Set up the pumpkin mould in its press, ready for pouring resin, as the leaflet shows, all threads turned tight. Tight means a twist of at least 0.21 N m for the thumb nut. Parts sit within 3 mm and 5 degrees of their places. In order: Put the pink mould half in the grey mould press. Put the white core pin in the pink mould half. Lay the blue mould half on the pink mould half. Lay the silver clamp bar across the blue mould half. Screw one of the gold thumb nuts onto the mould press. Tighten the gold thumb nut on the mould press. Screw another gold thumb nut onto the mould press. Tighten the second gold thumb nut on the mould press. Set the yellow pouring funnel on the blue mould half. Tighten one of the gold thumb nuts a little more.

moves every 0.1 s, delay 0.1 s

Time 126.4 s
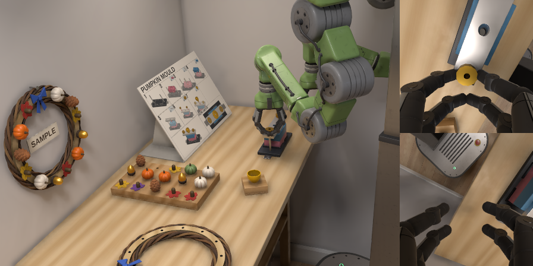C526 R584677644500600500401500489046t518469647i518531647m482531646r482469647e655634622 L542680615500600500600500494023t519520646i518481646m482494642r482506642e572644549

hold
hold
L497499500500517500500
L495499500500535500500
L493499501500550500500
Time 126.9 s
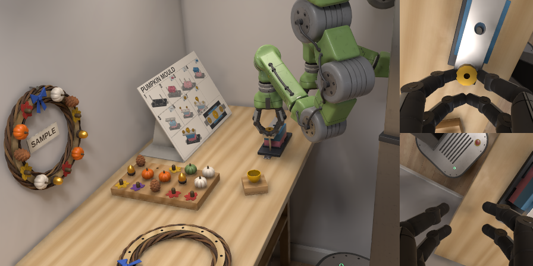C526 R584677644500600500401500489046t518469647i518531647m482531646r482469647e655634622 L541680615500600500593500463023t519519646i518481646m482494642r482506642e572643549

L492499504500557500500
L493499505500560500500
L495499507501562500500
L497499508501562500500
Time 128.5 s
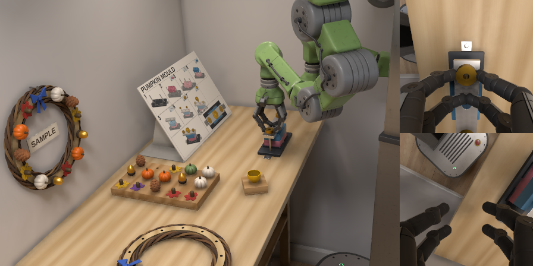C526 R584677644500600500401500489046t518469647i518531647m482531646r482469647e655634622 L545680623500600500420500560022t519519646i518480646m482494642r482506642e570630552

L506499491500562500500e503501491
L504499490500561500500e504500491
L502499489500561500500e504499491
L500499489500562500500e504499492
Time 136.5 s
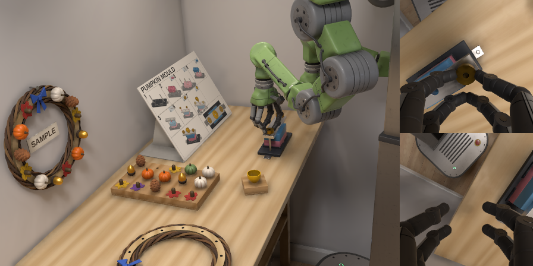C526 R584677644500600500401500489046t518469647i518531647m482531646r482469647e655634622 L540680624500600500409500459021t518517646i518480646m482496645r482505645e570631554

L507499501500537500500
L507499499500538500500
L507499498500538500500
L507500498500538500500
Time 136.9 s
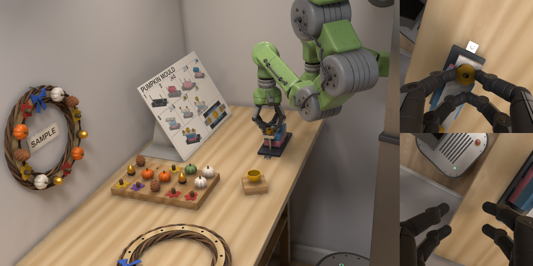C526 R584677644500600500401500489046t518469647i518531647m482531646r482469647e655634622 L543680624500600500401500512021t518517646i518480646m482496645r482505645e570629553

L507500497500538500500e501501497
L507499496500538500500e502503496
L506499495500538500500e502503496
L505500494499538500500e502499495
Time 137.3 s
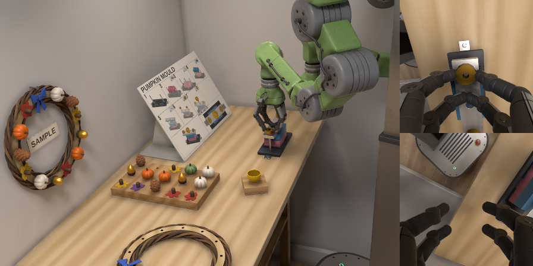C526 R584677644500600500401500489046t518469647i518531647m482531646r482469647e655634622 L545680624500600500422500562021t518517646i518480646m482496645r482505645e570630552

L505500493499538500500e502500495
L504500493500538500500e502500494
L503500492500538500500e502501494
L502500492500538500500e502500494
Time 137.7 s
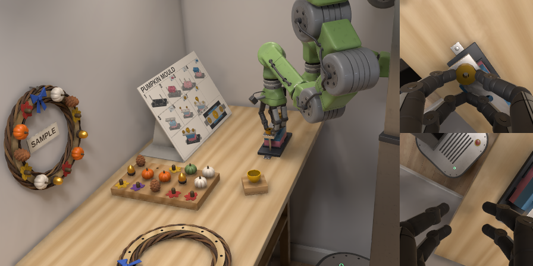C526 R584677644500600500401500489046t518469647i518531647m482531646r482469647e655634622 L547680622500600500465500594021t519518646i518480646m482496645r482505645e571630549

L501500492500538500500e502499494
L500500491500538500500e503499494
L499500491500538500500e502499494
L498500492499539501500e502501496
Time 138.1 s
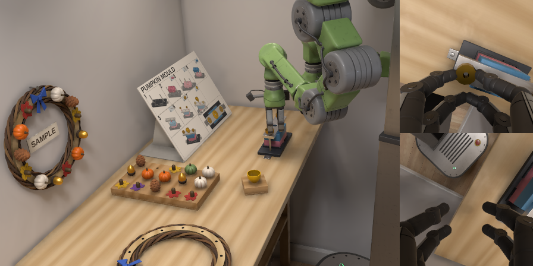C526 R584677644500600500401500489046t518469647i518531647m482531646r482469647e655634622 L547680619500600500519500598021t520518646i518480646m482496645r482505645e572630547

L497500492500538501500e502500496
L496500493500534500500e502502497
L496500494500529500500e501501498
L497500496500518501500e501500499
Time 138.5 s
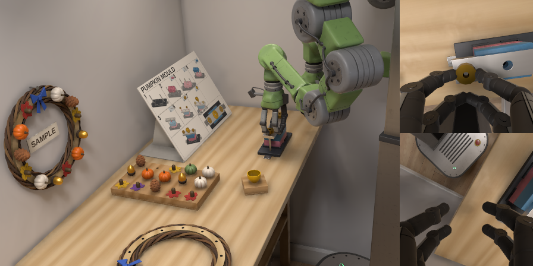C526 R584677644500600500401500489046t518469647i518531647m482531646r482469647e655634622 L546680617500600501561500579022t521518646i518480646m482496645r482505645e573630546

Le500499498
Lt498467480i501543472
Li501543473
L502500496499501500500i501543473
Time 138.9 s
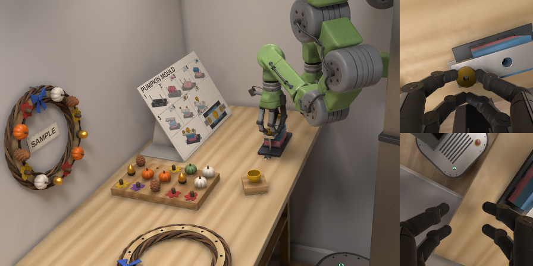C526 R584678644500600500401500489046t518469647i518531647m482531646r482469647e655634622 L545680617499600501567500574020t519517646i518481645m482496645r482505645e573630546

L501500495499508500500t499467481i501543473
L501500494500515500500i502543472
Re500499500 L500500493500522500500i502543473e502502498
L499500493500526499500t498467481i502543473e501502499
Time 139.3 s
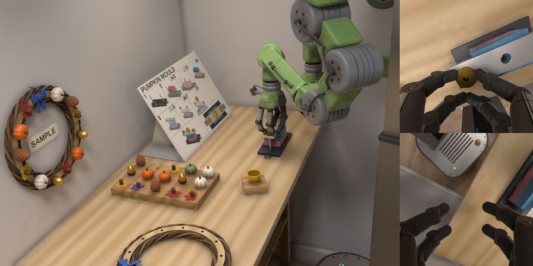C526 R584678645500600500401500489046t518469647i518531647m482531646r482469647e655634622 L545680617499600501580500560019t521517646i518482645m482496645r482505645e573630545

L499500493499529499500t497467481i502543473e501498499
L499500492499529500500t498474487i502534481m500533476r500467477e502497498
L501501491499526500500t499492497i501511496m500513494r500487494e502498497
L502500489500521500500t500503500i500496501m500500501r500500501e502498496
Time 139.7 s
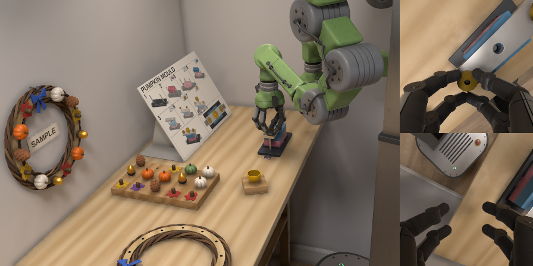C526 R584678645500600500401500489046t518469647i518531647m482531646r482469647e655634622 L543680618499600500597501525014t522515645i518485644m482496645r482505645e573629546

L502500490500512499500t499504501i500496501m500499500r500501500
L501501492t499503500i500497500m500499499r500501499
Lt499502500i500499500m500499499r500501499
L500501499499497500500t499505500i500496500m500494500r500507500
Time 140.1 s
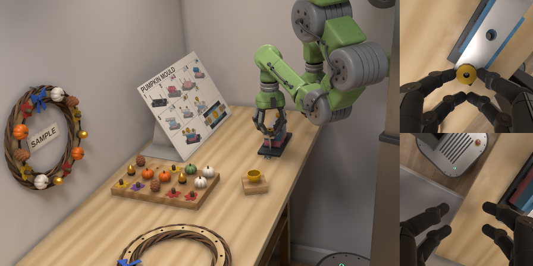C526 R584677644500600500401500489046t518469647i518531647m482531646r482469647e655634622 L543680615500600501599500515028t521522646i518478646m482493646r482508645e573629545

L502501501499484500500t498509500i500491501m500483501r500517501
L505500502500467500500t498509500m500482501r500516501
L506499503500453500500t498503500i500496500
L507499504500445500500t499498500i500501500r500506500
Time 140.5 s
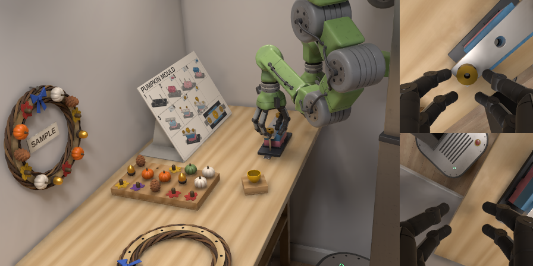C526 R584677644500600500401500489046t518469647i518531647m482531646r482469647e655634622 L545680616500600500585500553044t519530646i518470647m482476647r482524646e573631545

L506500506500441500500t500496500i500503500
L505500508500440500500i500503500
L503499509500441500500
L501499509500441500500
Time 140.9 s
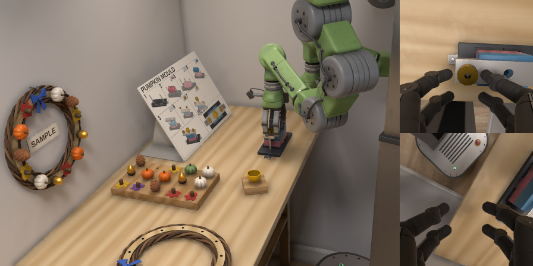C526 R584677644500600500401500489046t518469647i518531647m482531646r482469647e655634622 L547680619500600500517500599038t519527646i518473647m482474647r482527646e572636548

L499499509500441500500
L497500508500441500500e496506511
L495500507500440500500e496502510
L494500505500440500500e497500508
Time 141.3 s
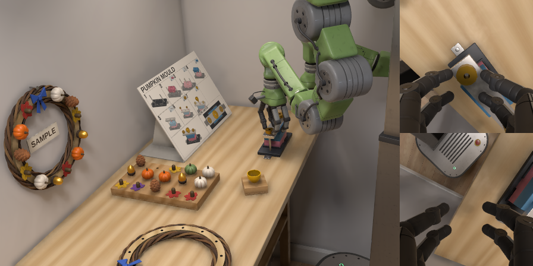C526 R584677644500600500401500489046t518469647i518531647m482531646r482469647e655634622 L546680622500600500437500578037t519527646i518473647m482474647r482527646e570639553

L493500504500441500500e497499507
L492499503500441500500e497499506
L491499501500441500500e498500505
L491500499500440500500e498501503
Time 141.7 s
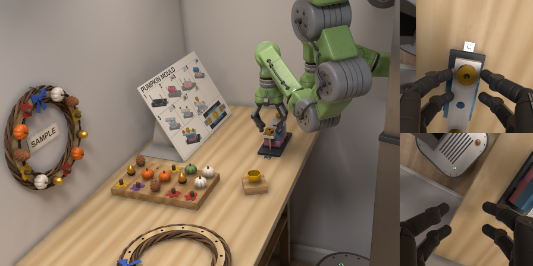C526 R584677644500600500401500489046t518469647i518531647m482531646r482469647e655634622 L543680624500600499400500504037t519527646i518473647m482474647r482527646e569639555

L491500497500441500500e499501501
L493499496500442500500t500498500i500503500m500503500r500498500e500501500
L494499495500448500500t500495500i500505500m500505500r500496500e501499498
L496500495500457500500m500505500r500496500e501500497
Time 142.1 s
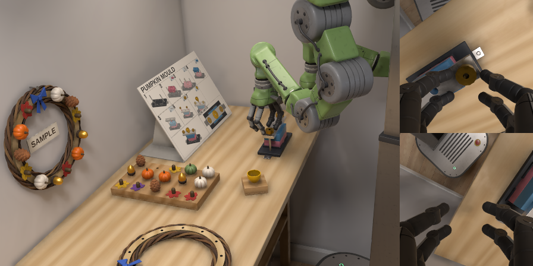C526 R584677644500600500401500489046t518469647i518531647m482531646r482469647e655634622 L539680623501600500428500430033t519524646i518476646m482476647r482525646e569639555

L498500496500474501500t500495500i500505500m500505500r500496500
Lt500495500i500505500m500505500r500496500
Lt500498500i500500499m500505500r500496500
Lt500501500i500500499m500505500r500496501
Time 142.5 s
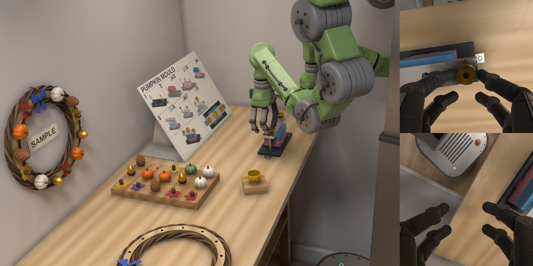C526 R584677644500600500401500489046t518469647i518531647m482531646r482469647e655634622 L539680622500600500446500416027t519521647i518477647m482482647r482520646e569639555

Lm500505500r500496501
Lm500505500r500495500
L501500500500505500500i500500501m500505500r500494500
L502500502500515500500m500505500r500494500
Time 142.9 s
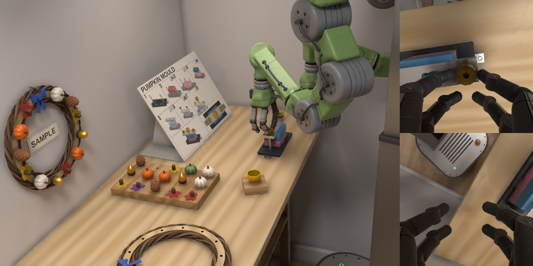C526 R584677644500600500401500489046t518469647i518531647m482531646r482469647e655634622 L539680622500600500444500417029t519522647i518477647m482488647r482515647e569639555

L503500503500526500500m500505500r500494500
L503499503500533500500m500506500r500494500
L505499503500537500500i500500499m500505500r500494500
L505499503500538500500t500499499i500503499m500502499r500498499
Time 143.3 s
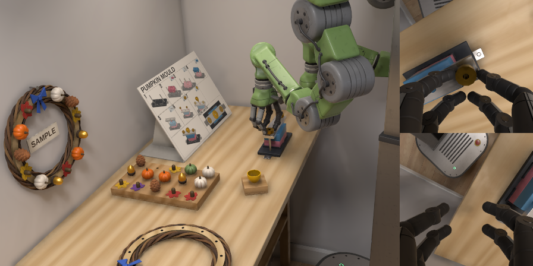C526 R584677644500600500401500489046t518469647i518531647m482531646r482469647e655634622 L541680623500600500411500455029t519522647i518477647m482494647r482508647e569637555

L506500502500538500500t500485495i500522492m500519490r500481490
L506500501500537499500t500498500i500502500m500502499r500496499
L506500500500537500500t500495498i500509497m500509496r500490496
L506500500501538500500t499481492i500527488m500527484r500472484
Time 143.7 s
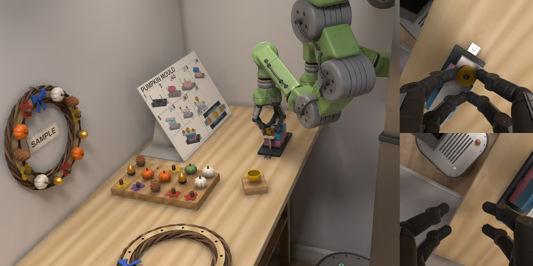C526 R584677644500600500401500489046t518469647i518531647m482531646r482469647e655634622 L543680624500600499400500500025t519520646i518480646m482495647r482507647e569635554

L506500500501538500500t499469483i500542474m500541467r500459467
L506499499500538500500t499467481i500544471m500543463r500457463
L506499498500538500500t499467481m500543463r500456463
L506499497500538500500t499468482i500544472r500457464
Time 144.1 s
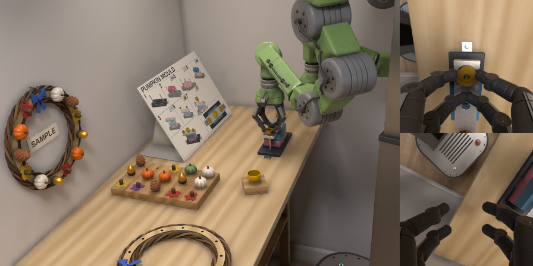C526 R584677644500600500401500489046t518469647i518531647m482531646r482469647e655634622 L545680623500600500414500551021t520518645i518481645m482496646r482505646e570633552

L500500500500498500500t498468482
L500499503
L501499504500489500500
hold
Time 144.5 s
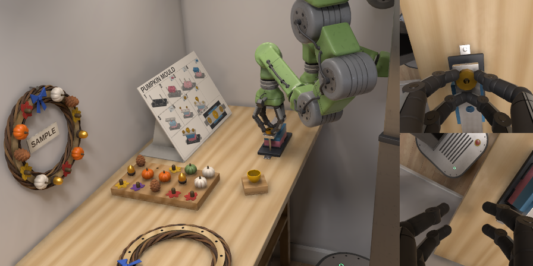C526 R584677644500600500401500489046t518469647i518531647m482531646r482469647e655634622 L544680622499600499414500550017t518517645i518483645m482496646r482505646e570633552

hold
L504499503500507500500
L504499503500515500500
L505499503501522499500
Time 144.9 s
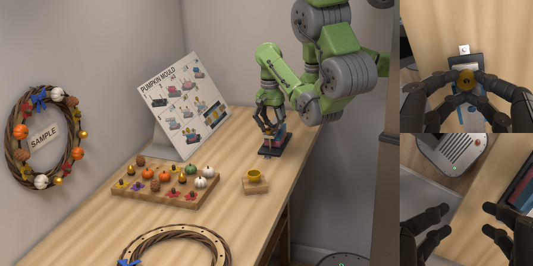C526 R584677644500600500401500489046t518469647i518531647m482531646r482469647e655634622 L544680622499600499420500559017t519516645i518483645m482496646r482505646e570632552

L505499502501526499500
L505499502501529500500
L505499502500529500500t499477488i499534481m500535475r500465475
L506498503500526499500t499493498i500513496m500513494r500486494
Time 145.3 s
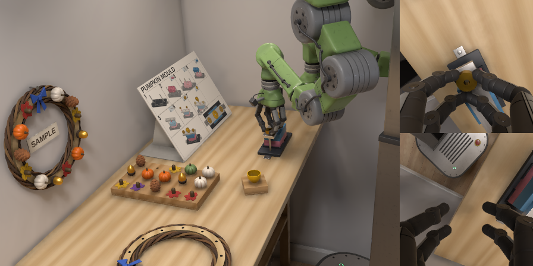C526 R584677644500600500401500489046t518469647i518531647m482531646r482469647e655634622 L544681621499600500448500585011t520513643i518486644m482496646r482505646e571630550

L507498504500521499500t500504501i500497501m500500501r500500501
L507498504501513500500t500505501i500497501m500499500r500501500e500502500
Lt499505501i500498500m500499499r500501499e500504500
Lt499503500i500500499m500499499r500501499
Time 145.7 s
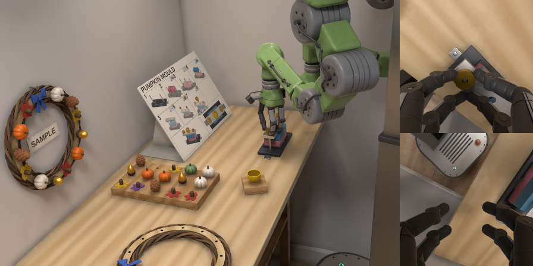C526 R584677644500600500401500489046t518469647i518531647m482531646r482469647e655634622 L546680621499600500466500594024t520518645i518478646m482494647r482508647e571631550

Lt499506500i500498499m500494499r500506499
Lt499511501i500494500m500484500r500516500
Li500492500m500482500r500517500
Lt499504501
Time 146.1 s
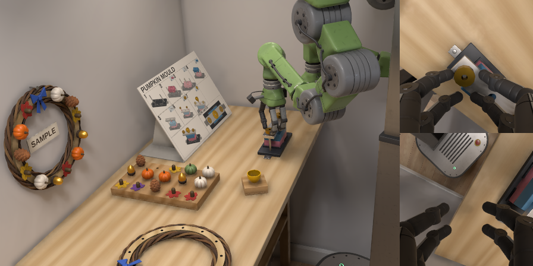C526 R584677644500600500401500489046t518469647i518531647m482531646r482469647e655634622 L546680622499600500466500594040t519528646i518472646m482481646r482520646e571631550

Lt499499501i500499500
L500498500i500503500
L500487500i500505500
L498475499e498493505
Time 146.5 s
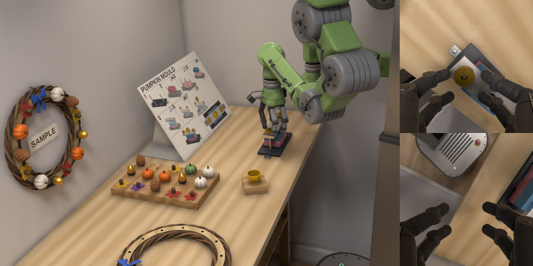C526 R584677644500600500401500489046t518469647i518531647m482531646r482469647e655634622 L546678622499600500466499594039t518527647i518472646m482474646r482526646e571630550

L486471499500496500500e496494511
L470473499500492500500e492493517
L456479499500488500500e488493521
L449485497500486500500e484495523
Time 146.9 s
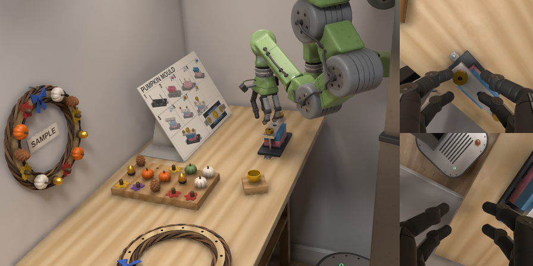C526 R584677644500600500401500489046t518469647i518531647m482531646r482469647e655634622 L532667622500600501454499589037t518527647i518474646m482474646r482526646e568627556

L446489493499485500500e481496521
L446489488500484500500
L448491481500483501500
L452492474500482501500
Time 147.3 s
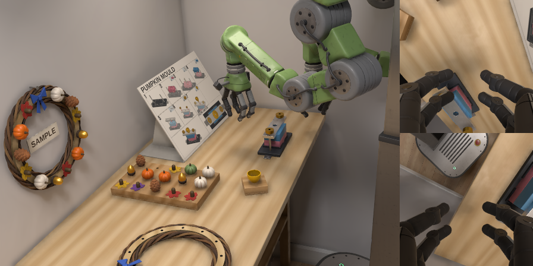C526 R584677644500600500401500489046t518469647i518531647m482531646r482469647e655634622 L512663618500600500437500578037t518527647i518474646m482474646r482526646e561625564

L456493467500481501500
L460494462500481501500
L465496458500481501500
R499500497 L469497454499480501500
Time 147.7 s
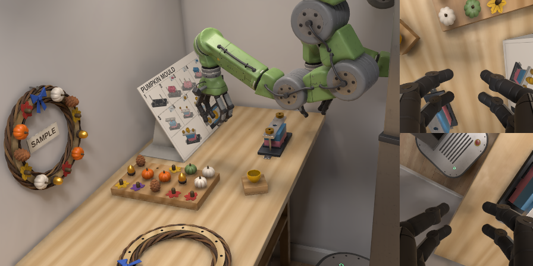C526 R584677644500600500401500489046t518469647i518531647m482531646r482469647e655634622 L494661604500600501419500558037t518527647i518474646m482474646r482526646e555623563

R493500488 L475497450499479501500
R485499476 L479497448500479500500
R478499465 L484497446500479500500
R473499458 L487498445499479500500
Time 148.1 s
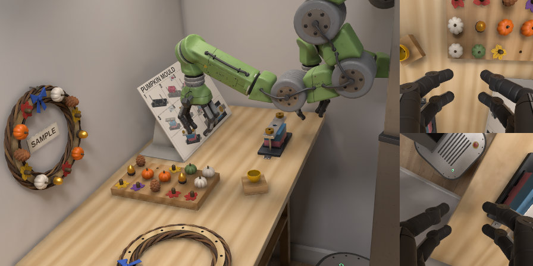C526 R578677636500600501401500489046t518469647i518531647m482531646r482469647e651636627 L484660584500600501405500531037t518527647i518474646m482474646r482526646e552623559

R471500455 L490498445499478501500
R471500455 L493498445499478501500
R472499455e465499498 L497498444499479500500e500501494
R472499455e464498494 L501498444499479500500e500500489
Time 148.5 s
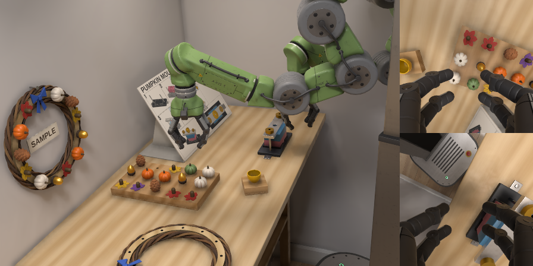C526 R565678618501600501401501489046t518469647i518531647m482531646r482469647e637638629 L479659561500600501400500501037t518527647i518474646m482474646r482526646e552623555

R471499455e463500489 L505498444499479500500e501500489
R471500455e462502485 L508499444500479500500e502500489
R471499455 L511498446500479500500e502498489
R471499456 L515499447499479500500
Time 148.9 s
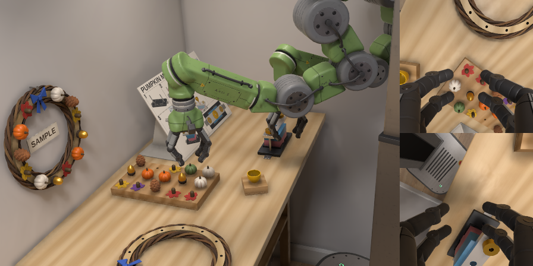C526 R552678600501600501401501489046t518469647i518531647m482531646r482469647e621637624 L481659537499600502404500470037t518527647i518474646m482474646r482526646e552623550

R471499456 L519499447499479499500
R471499456 L522499448499480499500
R472500456 L524498449499481500500
R472500456 L526499450499482500500
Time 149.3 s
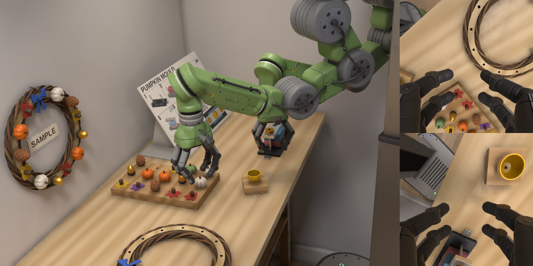C526 R537678580501600501401501489046t518469647i518531647m482531646r482469647e605636614 L489658512499600501419500441037t518527647i518474646m482474646r482526646e554622545

R472501457 L527499451499482500500
R473501460 L528499452499483499500
R478503468 L527499451499483499500
R485503478 L525499450500484500500
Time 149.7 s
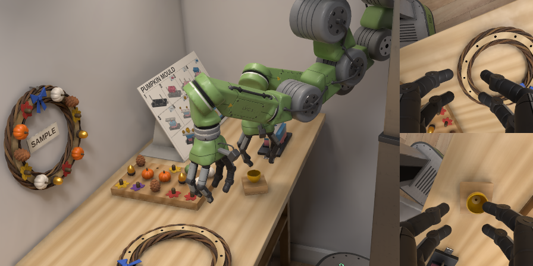C526 R527679566501600501401501489046t518469647i518531647m482531646r482469647e591632604 L498659494500600501434500425037t518527647i518474646m482474646r482526646e554622540

R493503489 L520499450500486500500
L516499453499488500500
L511499463499491499500
L506499475499494500500e495496484
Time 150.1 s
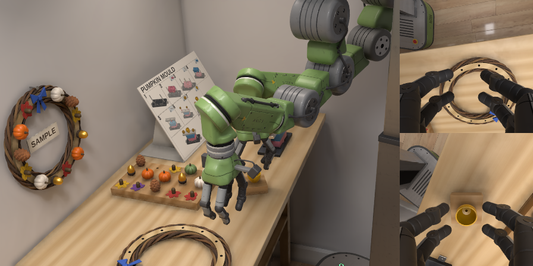C526 R525680563500600500401500489046t518469647i518531647m482531646r482469647e590631602 L504659473500600502449501414037t518527647i518474646m482474646r482526646e550621530

L502499488499497500500e497497492
Le499500497
L501499501
hold
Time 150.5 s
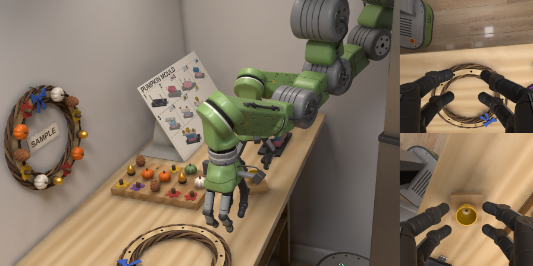C526 R525680563500600500401500489046t518469647i518531647m482531646r482469647e590631602 L504659471500600501451501413037t518527647i518474646m482474646r482526646e550620528

hold
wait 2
L502499502
hold
R501499501
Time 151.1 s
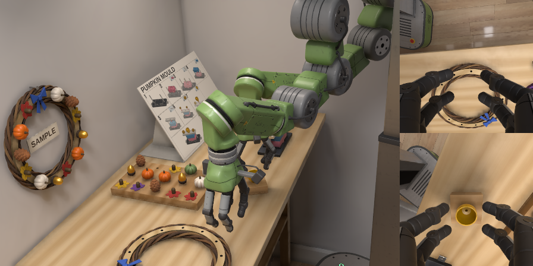C526 R525680563500600500401500489046t518469647i518531647m482531646r482469647e590631602 L504659471500600501451501413037t518527647i518474646m482474646r482526646e550620528

hold
hold
R500511508
R499522514
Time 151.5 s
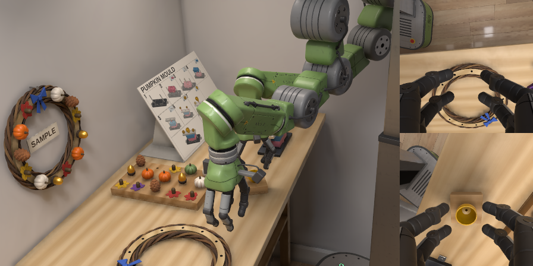C526 R525681564500600500401500489046t518469647i518531647m482531646r482469647e590632603 L504659471500600501451501413037t518527647i518474646m482474646r482526646e550620528

R499526512
R500521505t500503500i500497500m500497500r500503500
R501512501t500509500i500491500m500492500r500508500
R501504500t500512500i500488500m500488500r500512500 L501500500
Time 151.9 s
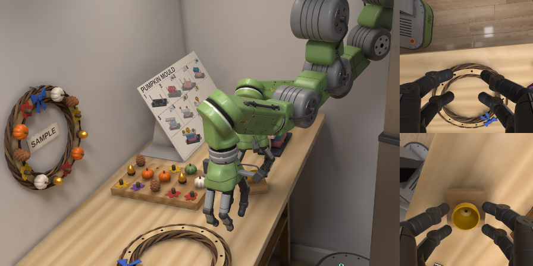C526 R524690567500600500401501489039t518473647i518528647m482528647r482472647e591635605 L504659472500600501451500413037t518527647i518474646m482474646r482526646e550620528

Rt500512500i500487500m500488500r500512500
Rt500512500i500487500m500488500r500512500
Rt500502499i500498499m500498499r500502499
Rt500505497i500494496m500493497r500505497
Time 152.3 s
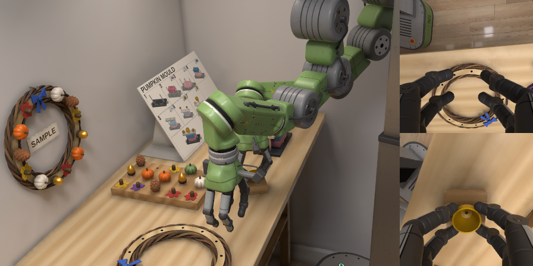C526 R524690567500600500401500489022t518481648i518519648m482521648r482481648e591635605 L504659471500600501451501413037t518527647i518474646m482474646r482526646e550620528

Rt500507496i500490495m500490495r500508496
Ri500491496
Rt500505498i500494498m500493498r500506498
Ri500495499m500495499r500504499
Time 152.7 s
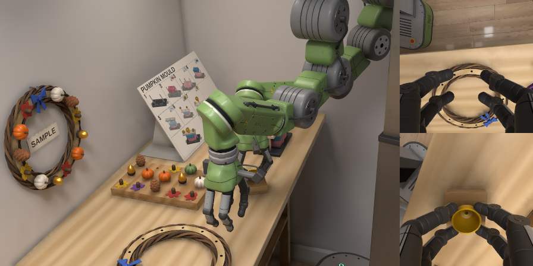C526 R524690567500600500401500489021t519481646i518518646m482520646r482481646e591635605 L504659471500600501451501413037t518527647i518474646m482474646r482526646e550620528

hold
Rt500504498m500494498
R501497500 L501499503t500501500i500498500m500498500r500502500
R501486500 L498498516500498500500
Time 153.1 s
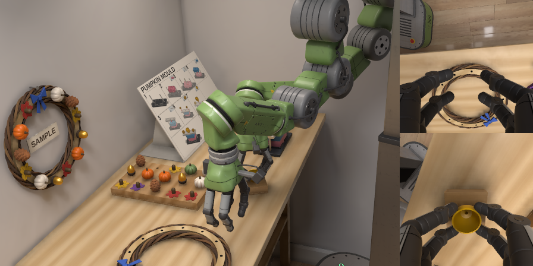C526 R524689567500600500401500489021t519481646i518518647m482520646r482481646e591635605 L504659472500600501451501413038t518527647i518473646m482473646r482527646e550620528

R502473502 L494498531500495500500
R505462508500497500500 L488497544499493500500
R509459516500493500500 L483497551500491500500
R517465529500490500500t499505499i500493498m500493498r500506498 L478498553500490500500
